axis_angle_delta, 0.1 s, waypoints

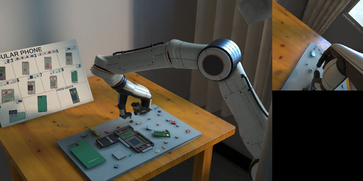R 592 224 796, 0 0 -100, 21 -98 0, 3, tips 25 49 155, 26 84 157, 9 62 105, -14 57 94, -30 55 84. Camera -494 671 1511, 82 -35 -45, -39 -92 0

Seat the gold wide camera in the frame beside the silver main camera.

position: 0.1 0.0 -0.2; rotation: -0.68 -0.72 -0.14 0.2; gripper: 0.2; thumb: 0.0 0.1 0.0; index: 0.0 -0.1 -0.1; middle: 0.0 0.0 0.0; ring: 0.0 0.0 0.0; little: 0.0 0.0 0.0
